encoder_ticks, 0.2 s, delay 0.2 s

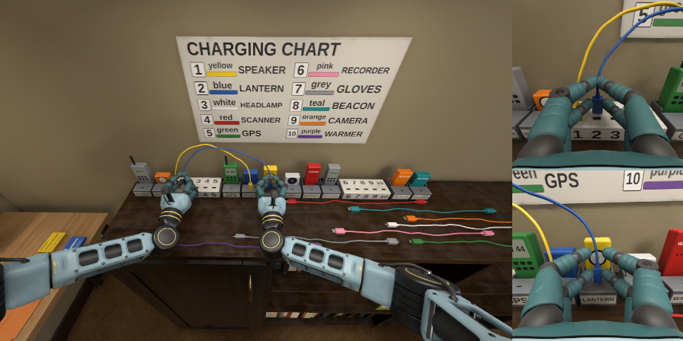R joints 39 19 -78 83 125 66 15, 612 -47 78, 100 -1 3, -1 -100 -1, 13, tips 19 -15 130, 19 14 128, -19 13 130, -19 -13 130. L joints 49 52 -90 96 126 58 35, 619 243 87, 100 0 4, 0 -100 0, 0, tips 19 3 131, 19 -6 132, -19 -13 131, -19 13 130. Torso joints 871. Base. Head 0 43. Camera 137 1 577, 73 0 -68, 0 -100 0
2491,2266,1159,2993,3471,2795,2218,13,19,-15,130,19,14,128,-19,13,130,-19,-13,130,2610,2638,1023,3138,3487,2710,2451,0,19,3,131,19,-6,132,-19,-13,131,-19,13,130,871,0,0,2048,2049,2537

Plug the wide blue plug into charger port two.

2491,2264,1158,2989,3470,2794,2221,0,19,7,118,19,-17,110,-19,-22,107,-19,23,106,2604,2632,1021,3124,3476,2710,2462,0,19,-25,110,19,35,98,-19,26,103,-19,-25,103,871,0,0,2048,2050,2537
